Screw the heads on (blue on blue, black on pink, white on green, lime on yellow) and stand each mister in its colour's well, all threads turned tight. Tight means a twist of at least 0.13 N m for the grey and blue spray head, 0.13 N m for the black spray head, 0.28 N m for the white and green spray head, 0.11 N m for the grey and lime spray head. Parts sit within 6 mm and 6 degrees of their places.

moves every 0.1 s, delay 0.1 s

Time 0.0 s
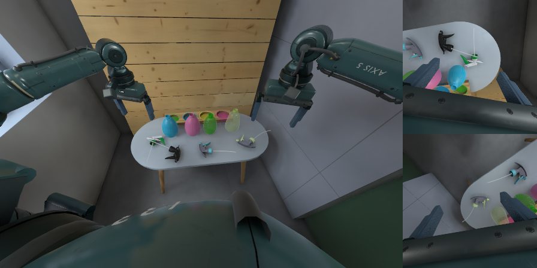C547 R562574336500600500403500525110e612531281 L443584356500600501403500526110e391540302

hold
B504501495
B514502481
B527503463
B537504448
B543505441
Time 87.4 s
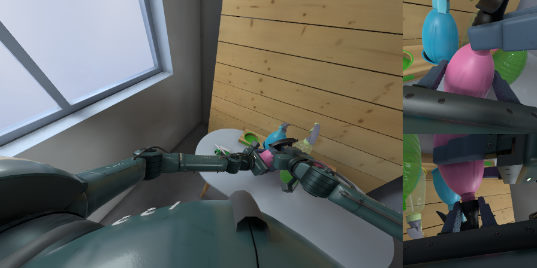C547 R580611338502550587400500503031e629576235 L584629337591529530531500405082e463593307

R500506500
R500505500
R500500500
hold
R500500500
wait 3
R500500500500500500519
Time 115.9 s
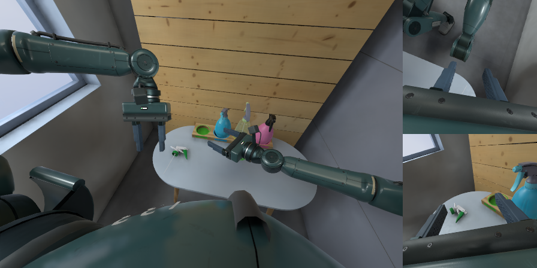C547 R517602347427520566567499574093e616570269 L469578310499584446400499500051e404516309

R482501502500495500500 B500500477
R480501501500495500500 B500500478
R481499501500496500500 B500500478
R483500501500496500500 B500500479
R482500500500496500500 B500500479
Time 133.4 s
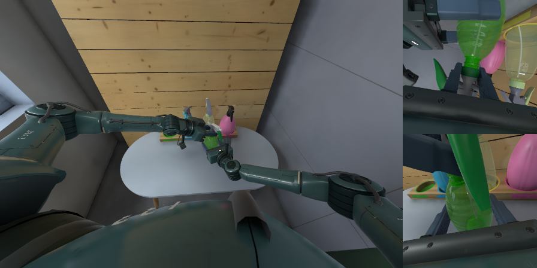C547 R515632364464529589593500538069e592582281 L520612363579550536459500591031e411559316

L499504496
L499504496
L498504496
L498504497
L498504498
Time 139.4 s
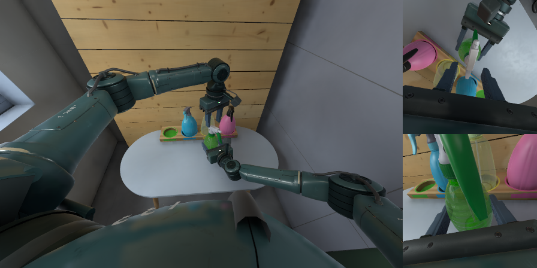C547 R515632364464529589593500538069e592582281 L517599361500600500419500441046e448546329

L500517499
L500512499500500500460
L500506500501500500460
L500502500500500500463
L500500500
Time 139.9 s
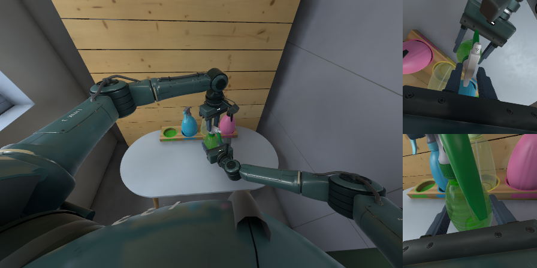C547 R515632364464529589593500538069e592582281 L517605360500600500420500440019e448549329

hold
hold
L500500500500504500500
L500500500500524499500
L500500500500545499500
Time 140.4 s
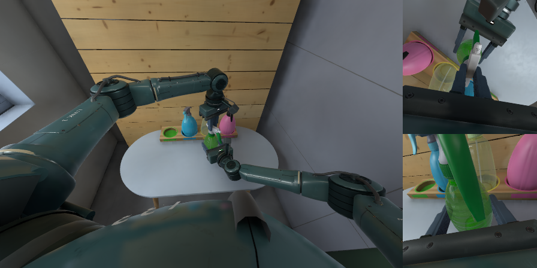C547 R515632364464529589593499538069e592582281 L517605361500600500412500453014e448549329

L500500500500555499500e498495500
L501500500500557499500
L501500500500558499500
L501500500500557498500
L501500500500557498500e497497500
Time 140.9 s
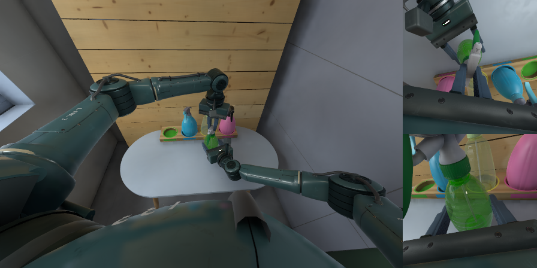C547 R515632364464530589593499538069e592582281 L516605361499600500417499555014e448548329

L501500499500557499500
L501500499499557499500
L501500499499557498500
L501500499499557498500e498499500
L501500499499558499500
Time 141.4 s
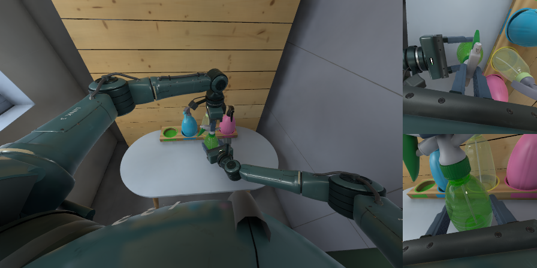C547 R515632364464529589593500538070e592582280 L516605361499600501509499600014e448547329

L501500499499557499500
L501500499499557499500e499497500
L501500499499557499500
L501500499499557499500
L501500499499557499500
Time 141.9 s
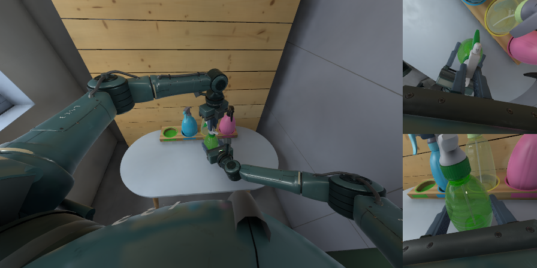C547 R515632364464529589593500538069e592582280 L516605361499600501592500539014e448546329

L501500499499558499500e500498500
L501500499499557499500
L500500499499557499500
L500500499499557499500e499499500
L500500499499553499510
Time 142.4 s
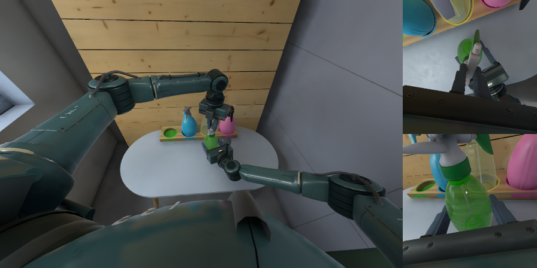C547 R515632364464530589593499538069e592582281 L516606361499600501577501436014e448546329

L501500499499533499500
L500500499499511499500
hold
L500499500499500500521
L500491500
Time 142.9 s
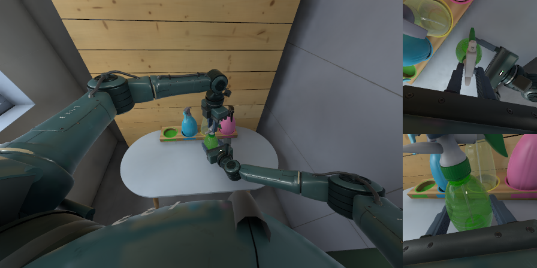C547 R515632364464529588593500538069e592582280 L517605360500600500555500416033e448546329

L500482500500498500500
L500478501500486500500
L500481501500472500500e500488501
L500489500500458500500
L499495500500449501500
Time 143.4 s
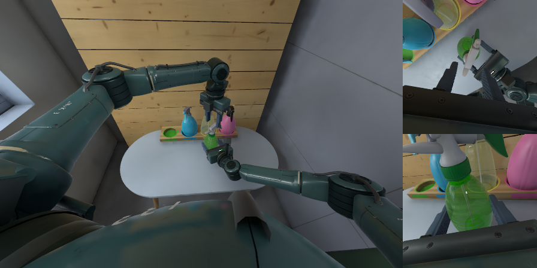C547 R515631364464529589593500538069e592582281 L517596361501600500583500445045e448541329

L499499500500445501500
L500500500500444501500e500498500
L500500500500444501500
L500499500500443500500
L500500500500443500500
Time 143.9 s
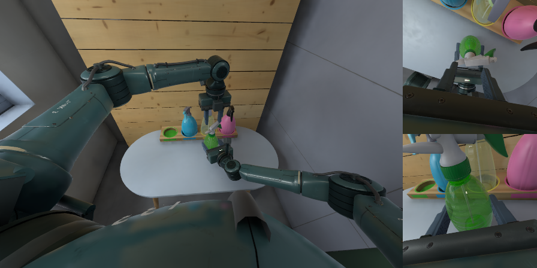C547 R515632364464529589593500538069e592582281 L517595360500600500589500546045e447541329

L500500500499444501500e501499500
L501500500499444501500
L500500500500443501500
L500501500500443500500e498498500
L500500500500444500500
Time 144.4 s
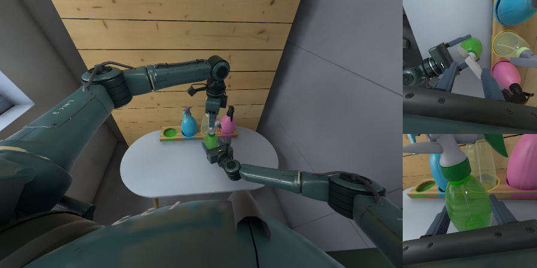C547 R515632364464529589593500538069e592582281 L517596360500600500502500600045e448541329

L500499500500444501500
L500500500500444501500
L500500500500443501500
L500500500500444500500e499498500
L500501500500444500500
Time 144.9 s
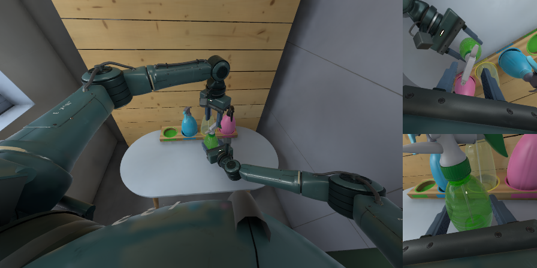C547 R515632364464529589593500538069e592582281 L517596360500600500413500550045e448541329

L500500500499443500500
L500500500499443500500
L500500500500444501500e500498500
L500500500500443501500
L500500500500444501500
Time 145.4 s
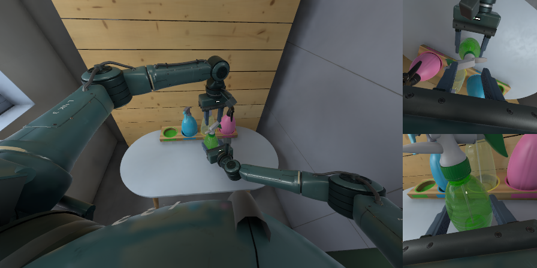C547 R515632364464529589593500538069e592582281 L517595360500600500415500448045e448541329

L500500500500443500500
L500500500500443500500e499500500
L500503500500444501500
L500507500500447501500e501502500
L500514500500467500500e500505500
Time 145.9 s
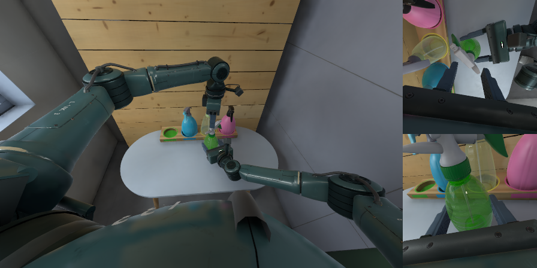C547 R515632364464529589593500538069e592582280 L517598360500600500504500400045e448543329

L500518500500489500495e498507499
L500519500
L500516500500501500460
L500509500
hold
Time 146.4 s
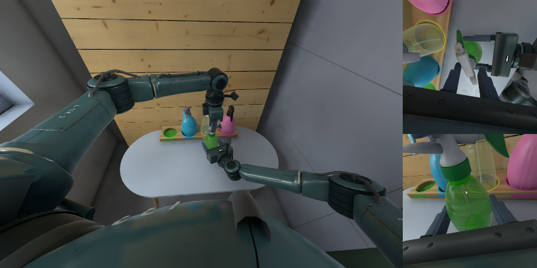C547 R515632364464529589593500538069e592582281 L517605361500600500513500401024e448546329

hold
hold
hold
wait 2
L500500499499522500500
L500501499500543499500
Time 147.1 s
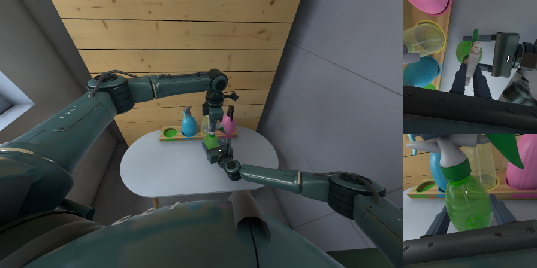C547 R515632364464529589593500538069e592582280 L517605361500600500509500400015e448546329

L500501499500550499500e499499500
L501501500499551499500
L501501500499552499500
L500501499500552499500e501498501
L500500499500552499500
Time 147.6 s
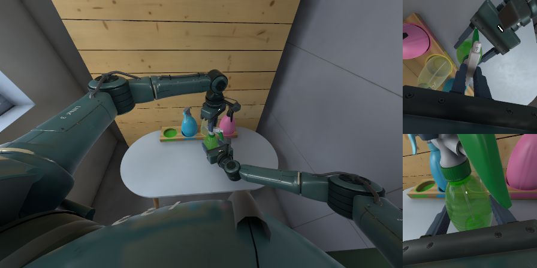C547 R515632364464529589593500538069e592582280 L516606361499600500423500436015e448546329

L501501500499551499500
L501501500499552499500
L500500499500552499500e500498501
L500500499500552498500
L501500499499551499500
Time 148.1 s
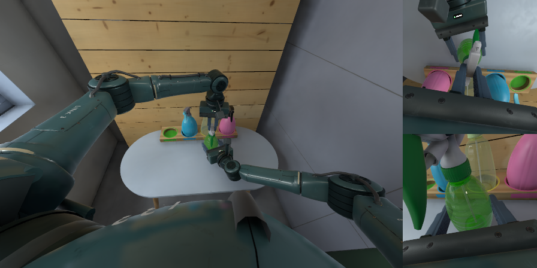C547 R515631364464529589593499538069e592582281 L516605361499600501404499528015e448545329

L501501500499551499500
L501501499499552499500e500497500
L500500499499552499500
L500500499499552499500
L500501499499551499500
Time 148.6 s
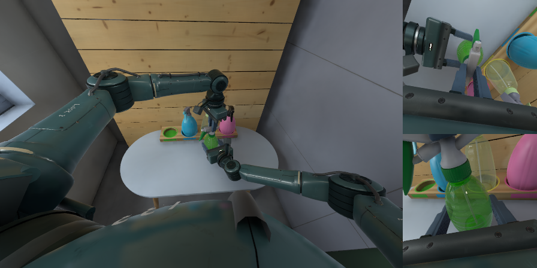C547 R515632364464529589593499538069e592582281 L517606361499600501470499595014e448545329

L500500499499549499500
L500500500499539499500e499498500
L500500500499528499500
L500500500499523499500
L500500499499521499500
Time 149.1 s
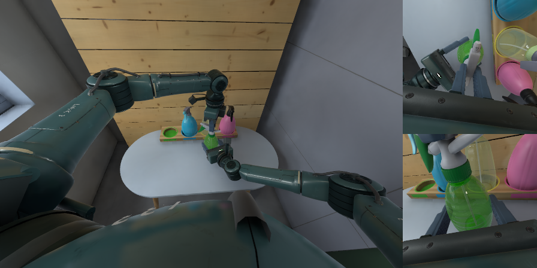C547 R515632364464530588593499538069e592582281 L516606361499600501542500591014e448544329

L500500499499521499500
L500500499499522499500
L500500499500522499500
L500500500500521500500
L500500500499516500500
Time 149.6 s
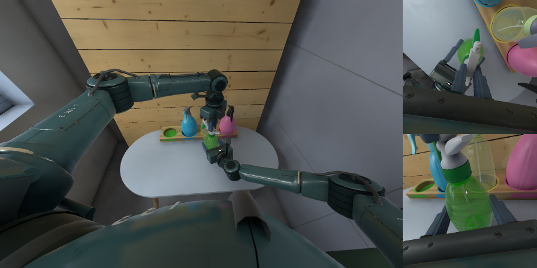C547 R515632364465529589593499537069e592582281 L517606361500600501573500568015e448545329

L500500500499511500500e501498500
R500500500500500500500 L500500500500500500500
hold
hold
hold
